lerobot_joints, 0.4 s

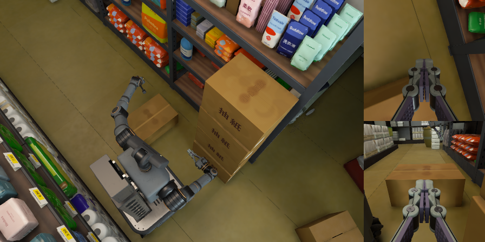R joints 13 -3 45 86 -92 62, 410 40 317, -7 100 1, 100 7 -6, 0. L joints 15 53 47 48 -47 48, 486 719 345, 40 32 -86, 91 -24 34, 0. Torso joints 271. Camera -51 -390 2277, 27 31 -91, 77 -63 1
{"right_j1.pos": 13.2, "right_j2.pos": -3.0, "right_j3.pos": 45.1, "right_j4.pos": 86.2, "right_j5.pos": -91.6, "right_j6.pos": 61.6, "right_grip.pos": 0, "left_j1.pos": 15.2, "left_j2.pos": 52.6, "left_j3.pos": 47.2, "left_j4.pos": 47.8, "left_j5.pos": -47.1, "left_j6.pos": 47.8, "left_grip.pos": 0, "t1.pos": 270.8}

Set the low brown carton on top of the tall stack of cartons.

{"right_j1.pos": 13.2, "right_j2.pos": -3.0, "right_j3.pos": 45.1, "right_j4.pos": 86.3, "right_j5.pos": -91.6, "right_j6.pos": 61.5, "right_grip.pos": 0, "left_j1.pos": 16.2, "left_j2.pos": 52.2, "left_j3.pos": 47.2, "left_j4.pos": 46.7, "left_j5.pos": -47.0, "left_j6.pos": 47.8, "left_grip.pos": 0, "t1.pos": 270.9}
